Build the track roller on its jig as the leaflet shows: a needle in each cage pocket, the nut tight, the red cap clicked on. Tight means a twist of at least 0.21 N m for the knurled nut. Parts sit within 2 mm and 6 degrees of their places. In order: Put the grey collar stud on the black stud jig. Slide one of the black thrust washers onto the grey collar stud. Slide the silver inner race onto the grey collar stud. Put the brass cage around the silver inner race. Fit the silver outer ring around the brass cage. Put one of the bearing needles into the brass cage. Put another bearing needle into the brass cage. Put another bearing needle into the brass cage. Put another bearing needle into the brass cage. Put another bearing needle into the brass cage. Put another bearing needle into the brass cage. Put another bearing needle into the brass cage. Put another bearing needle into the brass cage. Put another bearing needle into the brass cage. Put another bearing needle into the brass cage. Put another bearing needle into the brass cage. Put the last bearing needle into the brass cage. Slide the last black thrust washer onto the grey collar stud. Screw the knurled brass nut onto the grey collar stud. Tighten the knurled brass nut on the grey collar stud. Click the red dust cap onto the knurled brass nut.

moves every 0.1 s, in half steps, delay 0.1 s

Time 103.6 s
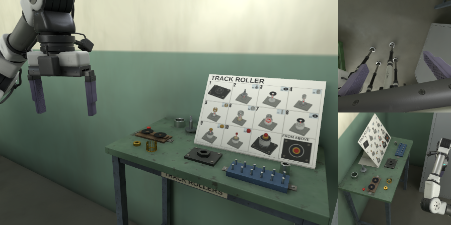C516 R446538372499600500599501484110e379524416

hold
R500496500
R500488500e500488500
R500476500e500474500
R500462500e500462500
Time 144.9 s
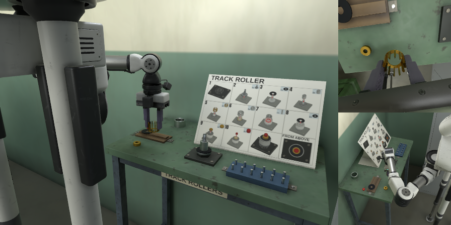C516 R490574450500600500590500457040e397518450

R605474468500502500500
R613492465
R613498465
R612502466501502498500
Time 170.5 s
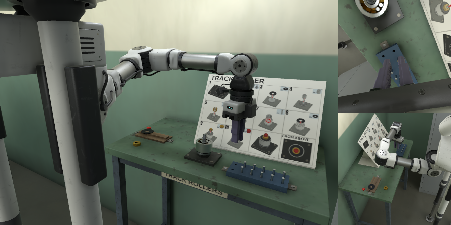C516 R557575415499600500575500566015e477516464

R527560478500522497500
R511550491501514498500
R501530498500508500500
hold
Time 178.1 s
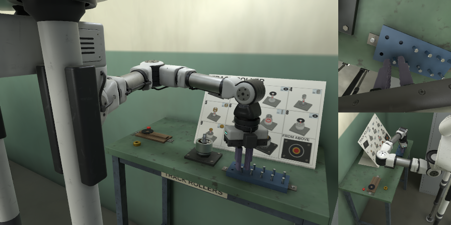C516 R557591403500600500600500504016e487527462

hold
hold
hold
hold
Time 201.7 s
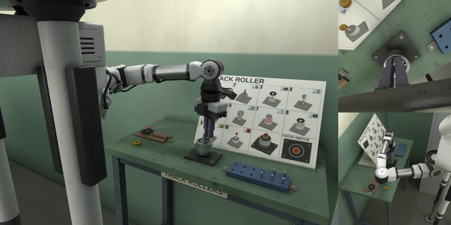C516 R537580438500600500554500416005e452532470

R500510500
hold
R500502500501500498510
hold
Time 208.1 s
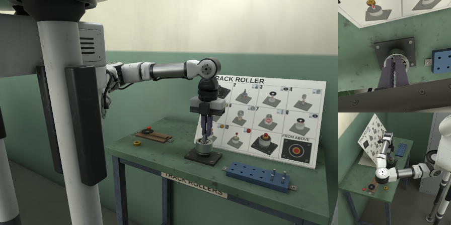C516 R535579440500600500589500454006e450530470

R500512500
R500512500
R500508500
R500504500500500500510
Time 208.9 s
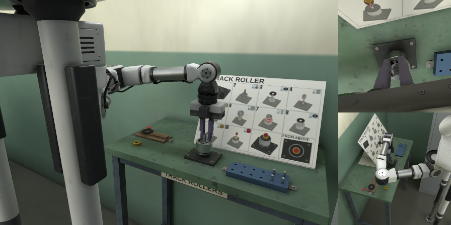C516 R535582440500600500589500454016e450532470

hold
R500474500
R501450498
R509444492500496500500
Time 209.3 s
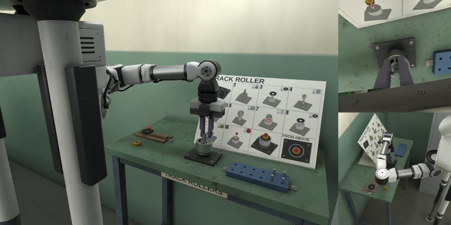C516 R535581439500600500589500454016e450531470

R521460481500492500500
R546478461500486500500
R567488442500480500500
R582498428500476500500
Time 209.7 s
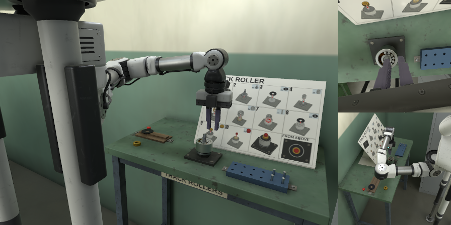C516 R542571434500600500592500460016e456526469

R587502424500474500500
R590506424498472499500
R590506424498472499500
R587510424498472499500
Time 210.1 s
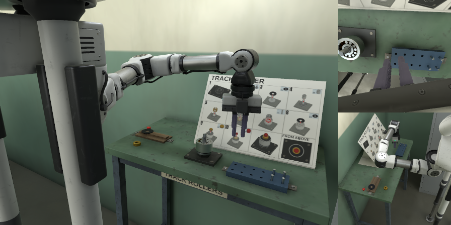C516 R559572418500600500598500479016e478522465

R586516426501472498500
R577536434501474498500
R562554445498478499500
R538564467498484499500
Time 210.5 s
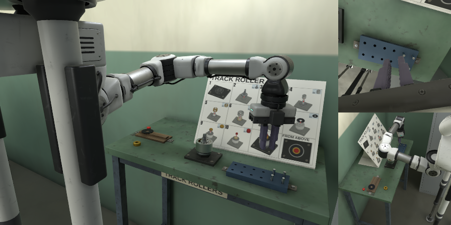C516 R574575405499600501600501496016e498522455

R516560487498490499500
R504538498500494497500
hold
hold
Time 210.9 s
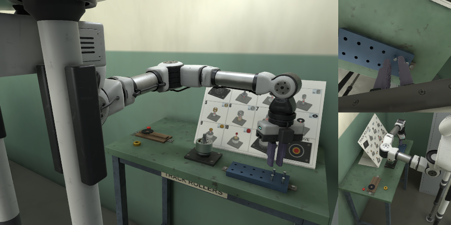C516 R579587401500600500600500505016e504527452

hold
R500518500
R501532498500500500484
R501528498
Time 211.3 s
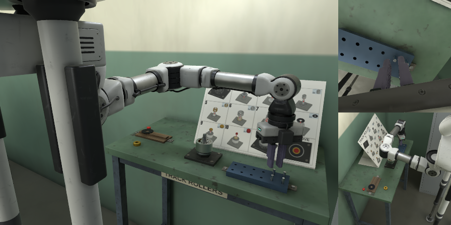C516 R579588401501600500600499505016e504528452

hold
hold
hold
hold
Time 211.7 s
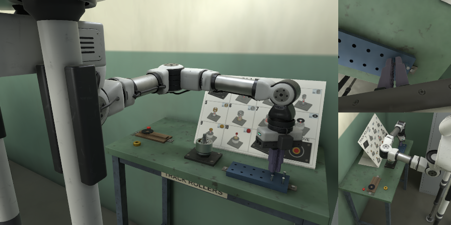C516 R579591400500600500600500505006e504530452

hold
R500500500
hold
hold
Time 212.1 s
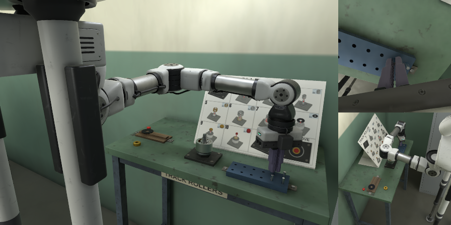C516 R579591400500600500600500505006e504530452

R500474500e501494498
R499444502
R495418506
R487408510
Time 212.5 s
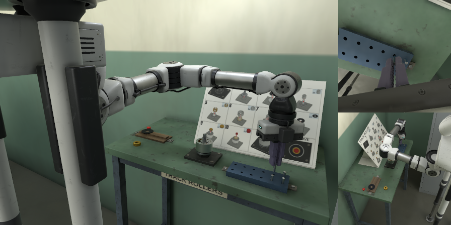C516 R579584401501600500600499505006e504528452

R467414527
R446432546
R427460562
R418480569
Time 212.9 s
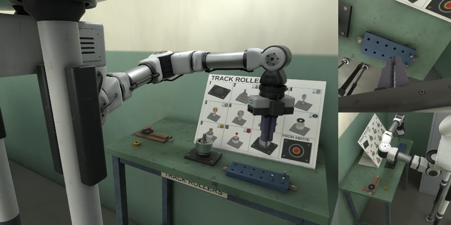C516 R573569406501600500600499505006e496519456

R414494571
R414498571
R411500571
R413502573e398514524
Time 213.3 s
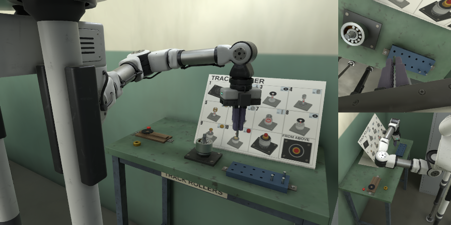C516 R554566422501600500600499505006e476519465

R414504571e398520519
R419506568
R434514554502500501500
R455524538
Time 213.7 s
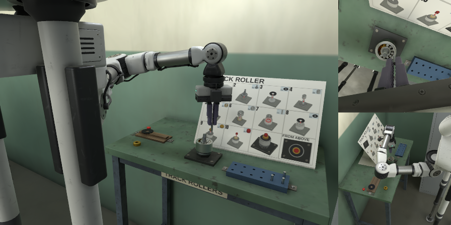C516 R537567436501600500600499505006e455522469

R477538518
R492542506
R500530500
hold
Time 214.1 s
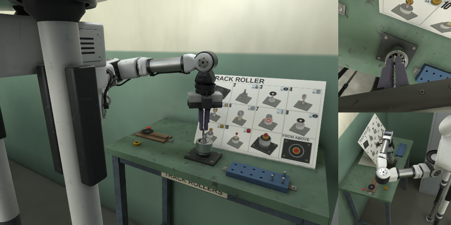C516 R533575440500600500600500504006e447526470

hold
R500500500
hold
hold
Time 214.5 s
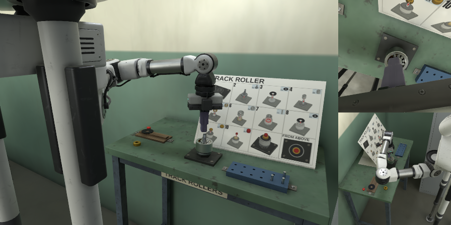C516 R533575440500600500600500505000e447527470

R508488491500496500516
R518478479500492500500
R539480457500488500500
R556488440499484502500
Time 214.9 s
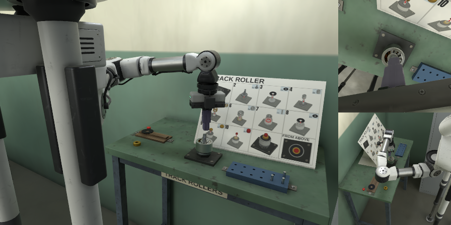C516 R535573437500600500600500508000e449525470

R568496426500480500500
R570500423500478500500
R571502422498476499500
R573502420498476499500
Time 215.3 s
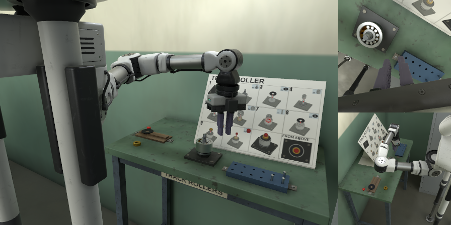C516 R549572422499600501597501522016e467522467

R573502420498476499500
R571502422500476500500
R570508423500476500500
R569520425500478500500
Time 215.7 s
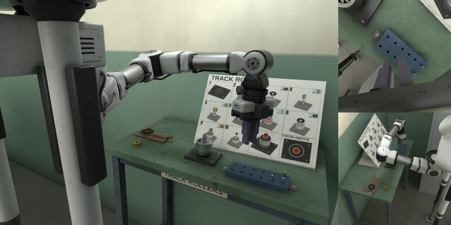C516 R563572406499600500592501539016e487519461

R560540435498480499500
R544558451500482497500
R524562471500486497500
R509552489498492499500
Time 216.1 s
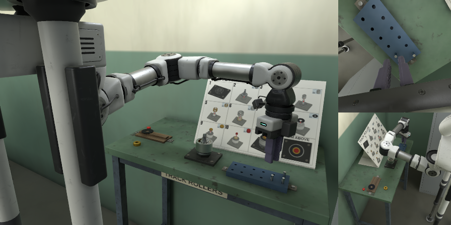C516 R574581393500600500586500552016e503521452

R501532498
hold
R500500500501500498500
hold
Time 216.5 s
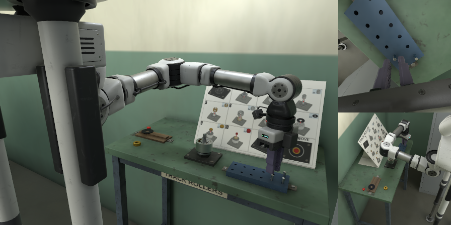C516 R574587393500600500584500554016e504525451

hold
R500518500
R500532500500500500484
R499526502
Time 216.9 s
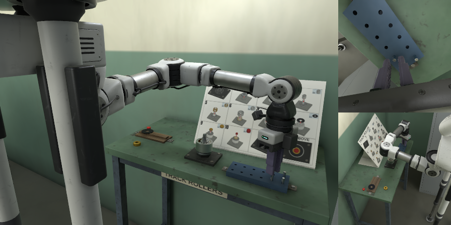C516 R575589393500600500584500554016e504525451

R499510502
hold
hold
hold
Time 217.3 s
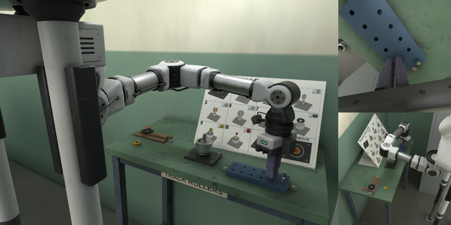C516 R574591393500600500584500554005e504526452

hold
hold
R500472500
R500442500
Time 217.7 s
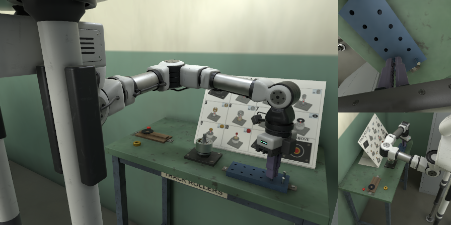C516 R574591393500600500584500554006e504526452

R495414506e493466499
R486404517
R465414538
R444434557
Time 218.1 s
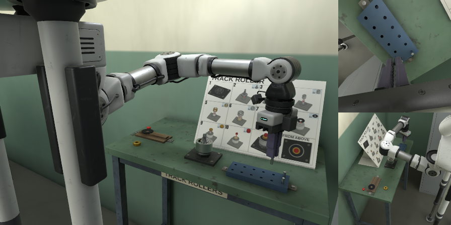C516 R573573395500600500584500554006e502520452

R428462573
R422482580
R418496585
R418498585
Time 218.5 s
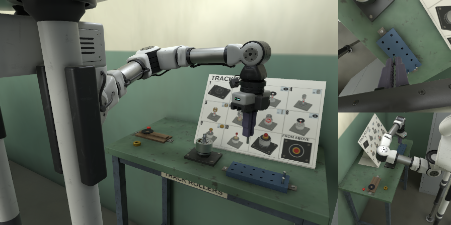C516 R558566410501600500584500554006e485516461

R418498585
R418500585
R419502584
R424504577
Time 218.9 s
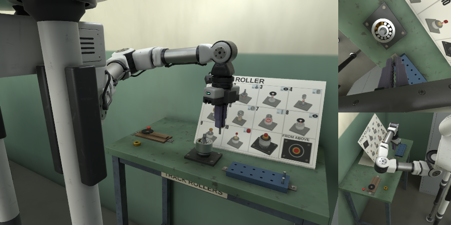C516 R541566428500600500584500554006e462518467

R441514560
R461524540
R482540519e479530503
R495548506
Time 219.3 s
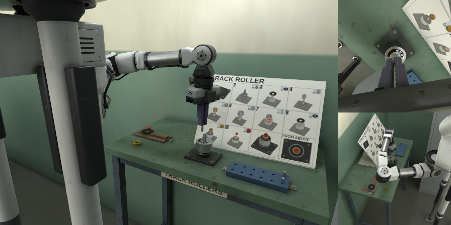C516 R531569439500600500584500554006e445521469

R500534500
hold
hold
hold
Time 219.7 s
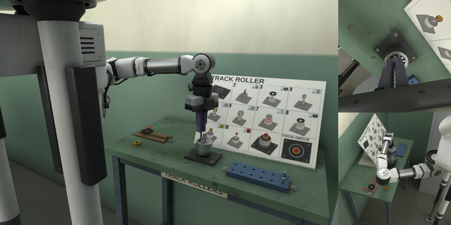C516 R530575439500600500584500554006e444525469

R500502500
R500506500
R500510500
R500512500
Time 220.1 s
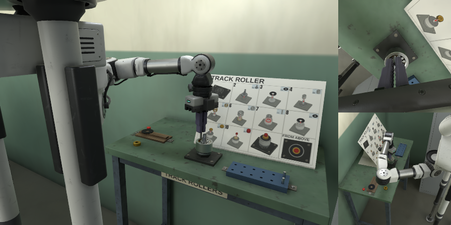C516 R530576439500600500584500554006e444526469

R500512500
R500512500
R500512500
R500512500
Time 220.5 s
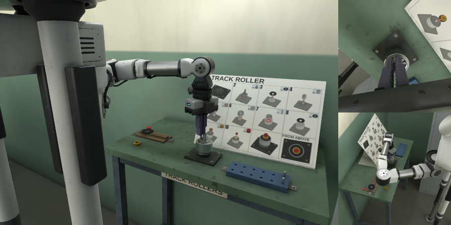C516 R530578439500600500584500554006e444527470

R500512500
R500512500
R500512500
R500510500
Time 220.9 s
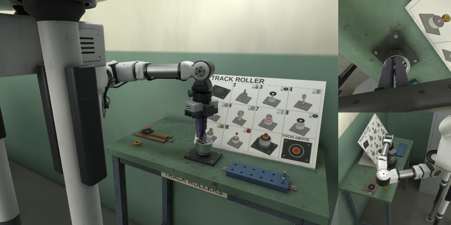C516 R530581439500600500584500554006e444528470

hold
R500502500500500500510
hold
hold
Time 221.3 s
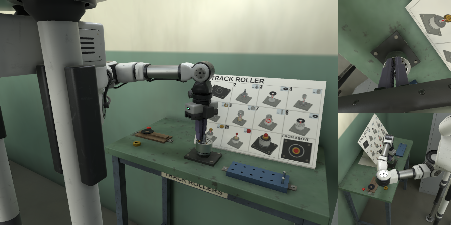C516 R530582439500600500584500554006e444529470

hold
hold
hold
R500474500
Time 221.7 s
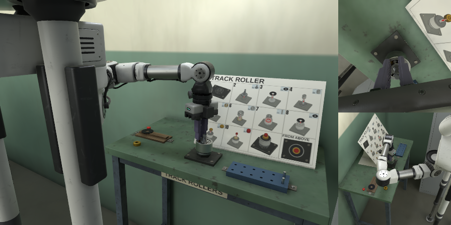C516 R530582439500600500584500554016e444529470

R503450500
R510446495500496500500
R521460484500492500500
R547476463500488500500
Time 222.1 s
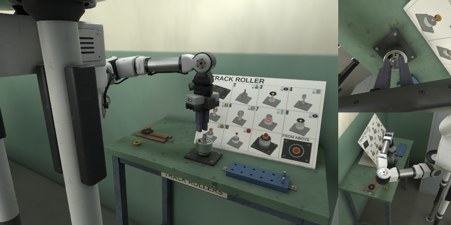C516 R532574439500600500583500555016e445525469

R569488446500484500500
R584498435500482500500
R591502433500480500500
R592504431500476500500
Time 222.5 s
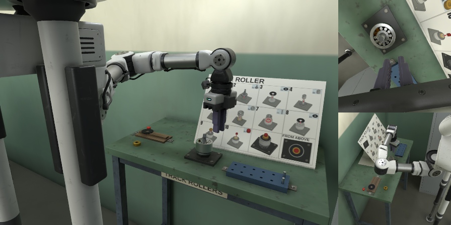C516 R546571427500600500576500565016e461520468

R591504430500476500500
R592504428500476500500
R592506431498476499500
R592508431500476497500
